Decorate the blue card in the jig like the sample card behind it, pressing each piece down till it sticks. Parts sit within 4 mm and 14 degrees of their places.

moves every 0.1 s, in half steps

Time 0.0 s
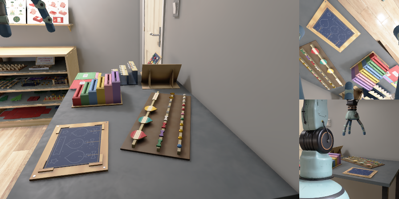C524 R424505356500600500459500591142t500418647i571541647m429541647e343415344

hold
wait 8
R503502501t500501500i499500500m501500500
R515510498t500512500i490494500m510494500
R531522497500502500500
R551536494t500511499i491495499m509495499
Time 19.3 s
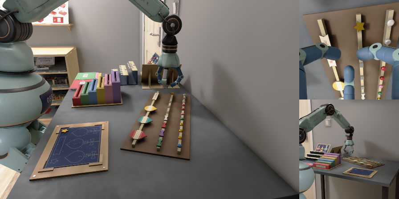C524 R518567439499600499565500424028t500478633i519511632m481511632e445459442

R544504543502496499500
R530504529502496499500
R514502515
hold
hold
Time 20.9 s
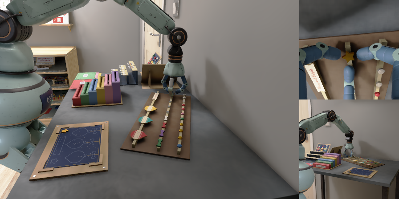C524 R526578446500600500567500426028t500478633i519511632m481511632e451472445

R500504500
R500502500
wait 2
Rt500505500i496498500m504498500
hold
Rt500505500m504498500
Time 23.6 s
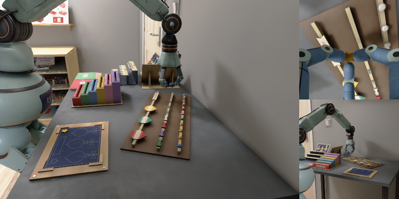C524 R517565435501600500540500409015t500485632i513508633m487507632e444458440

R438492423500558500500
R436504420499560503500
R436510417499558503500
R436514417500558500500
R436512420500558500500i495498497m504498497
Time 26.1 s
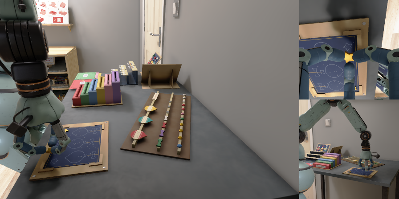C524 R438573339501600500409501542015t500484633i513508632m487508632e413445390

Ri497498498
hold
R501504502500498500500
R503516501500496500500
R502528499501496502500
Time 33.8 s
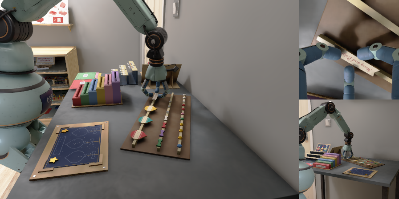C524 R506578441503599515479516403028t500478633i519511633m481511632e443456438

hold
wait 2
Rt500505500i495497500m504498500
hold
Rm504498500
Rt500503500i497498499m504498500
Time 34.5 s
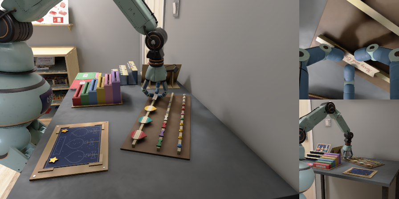C524 R506579441503599515479516403020t500482632i515509633m484509632e443456438

Rt500499500m501499500
Rt500500499i497498497m502499498
Ri497499498
Rt500502499i496499498m503499498
Rm503499499
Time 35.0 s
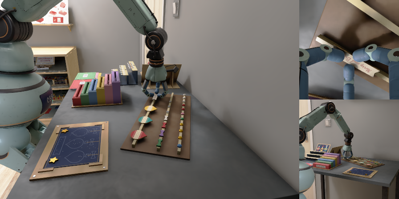C524 R506579441503599515479516403017t500483631i514507632m485508632e443456438

Rt500501500
hold
hold
Rt500501500i496499498m504498498
Ri495498498m505498498
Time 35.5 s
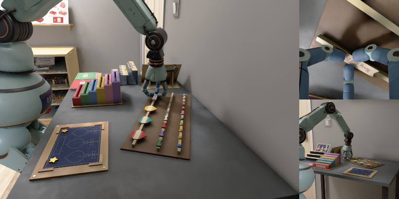C524 R506579441503599515479516403016t500485631i514507632m485507632e443456438

Rm504498498
Rt500499500i497500499m503500499
hold
hold
hold
R502500499t500501500i496500498m504499498
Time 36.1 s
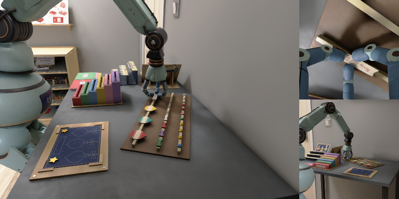C524 R506579441503599515479516403016t500484631i514506632m485507632e443456438

Ri496499498
R502500499i495499498
Rm505499497
hold
Ri495499497
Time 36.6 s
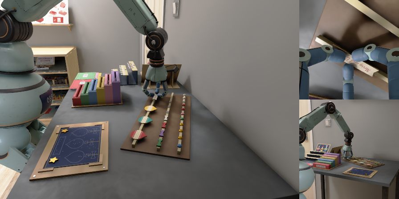C524 R506579441503599515479516403015t500485631i513506632m485507632e443457437

hold
hold
R500496500
R500492500
R500484500
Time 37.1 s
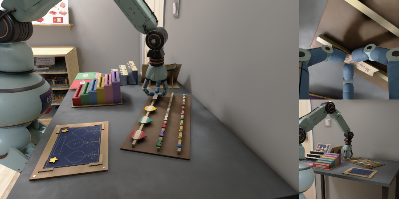C524 R506577441503599515479516403015t500485631i513505632m485507632e443456437

R500476500
R496468493499488498500
R487464482495470496500t500501500
R477462467494452494500
R467458455493436493500
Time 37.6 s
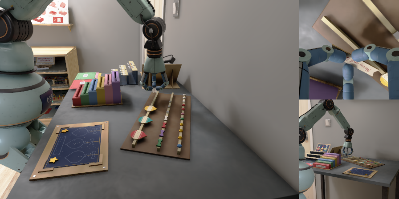C524 R503568436503599513507513401014t500486631i513505632m485507632e438450436

R462464446492428491500
R458472441490426492500
R455482436491426494500
R453490435491426494500
R450496432490426495500
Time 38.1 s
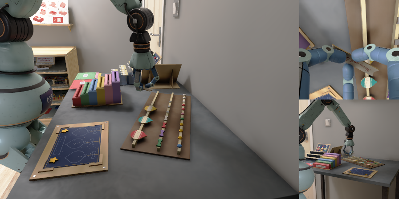C524 R492563421504600508564504423014t500486631i513505632m485507632e429441431

R450498432491424496500
R449502433492426498500
R448502431490426499500
R445504431490424499500
R447504434490426499500
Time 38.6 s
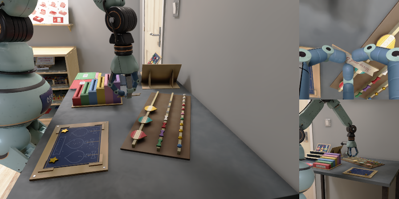C524 R476563400503600501599497489014t500486631i513505632m485507632e423436425

R447506434490426499500
R446506432491426501500
R446506432489426502500
R444506433490426504500
R445506435490426504500
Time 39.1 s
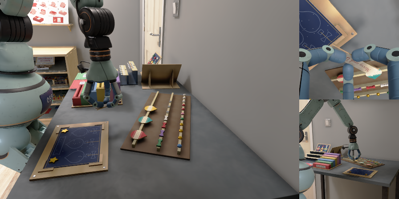C524 R461565382503600495583500555014t500486631i513505632m485507632e418434418

R446508432489424505500
R444512433490426506500
R444514433491428508500
R444516433491426508500
R445520435489426509500
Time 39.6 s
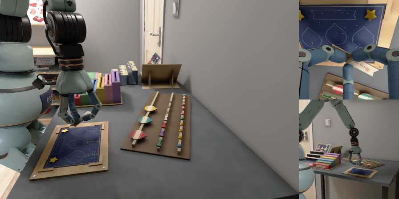C524 R446568364503599489528509596014t500486631i513505632m485507632e414434410

R451520441491432508500
R458518448491440508500
R465518458493452507500
R474514469494464506500
R484508482497480502500
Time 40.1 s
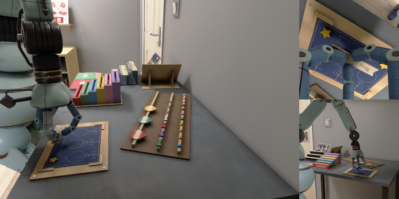C524 R436573352503599485482516597014t500486631i513505632m485507632e413437402

R494502494498492501500
hold
hold
R500504500
R499518503
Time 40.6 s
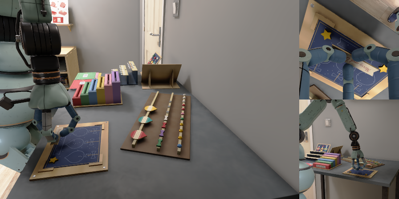C524 R436573352503599484481516597014t500486631i513505632m485507632e413437401

R499530503
R499534503
R498530501
R500520500
R500514500501500502500
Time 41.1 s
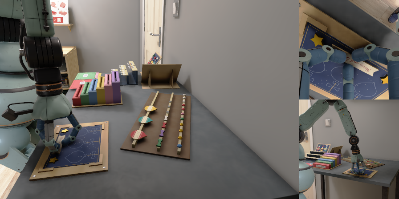C524 R436580352503599484481516597014t500486631i513505632m485507632e416442397

R502510499509500504500
R502508499518500503500
hold
R500506500506500501500t500499501
hold
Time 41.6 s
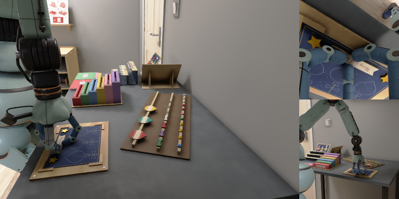C524 R436581353501600493480507598014t500487630i514505632m485507631e416444395

R500506500
Ri495500498
R500502500t500497502i497501499m503500499
R500500500t500494503i502504501m499503501
Rt500492503i505505501m497504501
Ri505505501m496504501
R500500500t500493503i504504501m496503501
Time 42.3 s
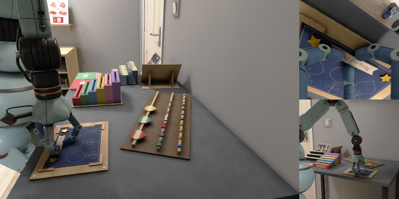C524 R436581353501600493480507598022t500482631i517509632m483510632e416444395

Ri503503501m497503501
R502494499t500495503m498501501
R499490498i501500500m499500500
R483490496500500504500t500499501i500499500m501499500
R471492495501500509500t500502499
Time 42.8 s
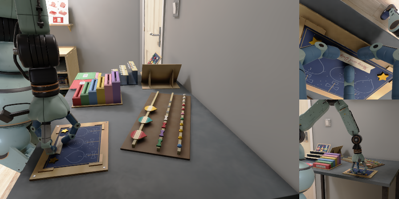C524 R435579352500600493480507598030t500476634i519511633m481511633e415442395

R479498497500500512500
R493504497499500510500t500502499i499500500
R502512499
R502516499501500502500
R500510500
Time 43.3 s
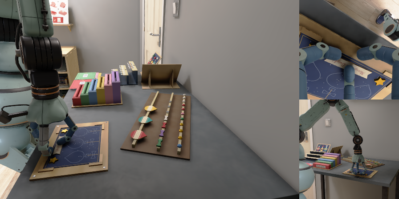C524 R432581352494600494480505598026t500478633i518511633m483510630e416444394

Rm498501502
Rm497501503
Rm497502504
hold
R498500501m496502505
R498492501
R500482500
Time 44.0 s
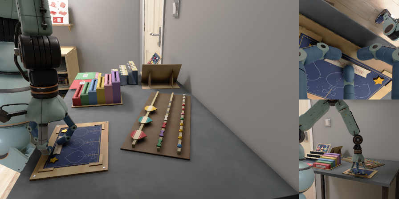C524 R432579352494600494480505598027t500478633i518511633m481511634e416443395

R504470500
R517458504m501500499
R535450507502498499500m502499498
R551452510503496498500
R564458512503496498500
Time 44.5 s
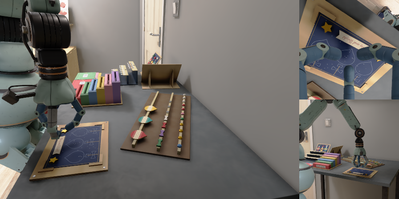C524 R440568353495600495478504598027t500478633i518511633m481511633e414438401

R578480515503496498500
R592500518502494496500
R603510521504494495500
R605508521505494497500
R608506522505494497500
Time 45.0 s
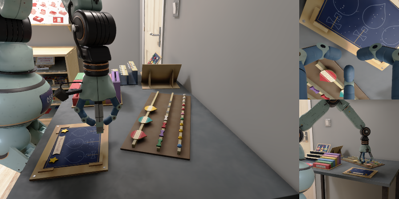C524 R464567358497600498474501597027t500478633i518511633m481511633e423444403

R605502521502494496500
R597500519501494494500
R582500517502496496500
R561502511502498496500
R540502508501498497500
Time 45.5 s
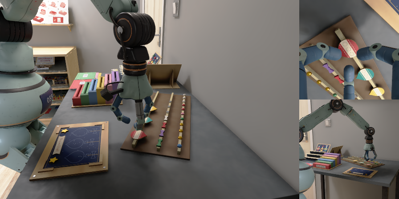C524 R488568362499600500470500595027t500478633i518511633m481511633e433454404

R521500503
R506500501
hold
hold
R498514501t500494500i505503500m495503500
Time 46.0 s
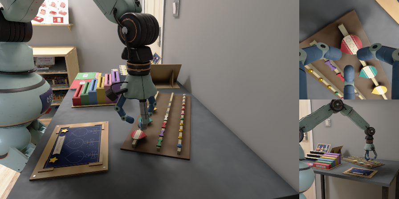C524 R490568363500600500469500595027t500478633i518511633m481511633e434455405

R498528504t500490501i509505500m491505500
R498534504
R498530501t500495500
R498524501
R500518500
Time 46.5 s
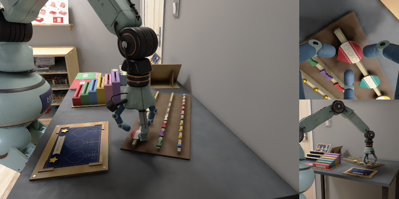C524 R490576364500600500469500595047t500468633i527516633m473516633e436459404

R500516500
R500514500
R500510500
R500506500
hold
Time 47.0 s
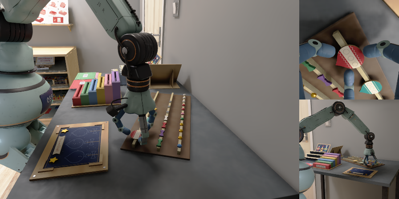C524 R490579363500600500469500595047t500468633i527516633m473516633e437461403

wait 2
R501500502t500504500i495497500m504498500
hold
R499500503m505497500
Rt500506500i500500499m505497500
Rt500506500m505497500
